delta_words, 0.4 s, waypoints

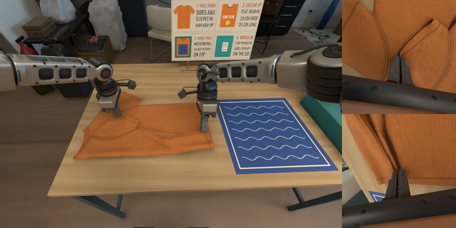R 123 475 325, 1 91 -42, -2 42 91, 2. L -220 477 403, 0 100 0, 3 0 -100, 2. Base. Head 0 50. Camera 1296, 0 77 64, 100 0 0

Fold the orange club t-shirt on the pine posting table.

R down 1 near 1 close 2 L near 3 tipaway 0 close 1 B500500500 E500501
